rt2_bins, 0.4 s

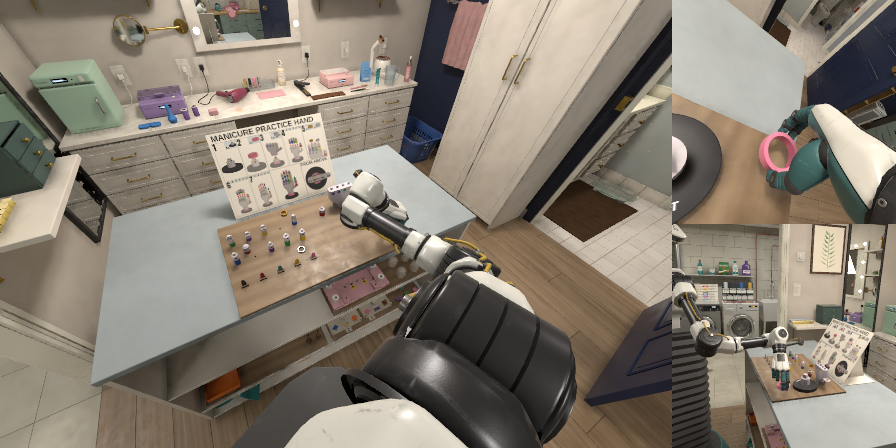R 303 -613 60, 0 0 -100, -50 -86 0, 51, tips 15 14 124, 24 80 125, 6 80 125, -10 40 58, -21 40 53. Base. Head -48 46. Camera 54 -66 677, 45 -51 -73, -74 -67 1

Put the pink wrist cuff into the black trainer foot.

0 182 128 161 128 128 125 160 128 128 128 128 128 128 128 128 128 127 129 128 128 129 127 128 128 128 128 128
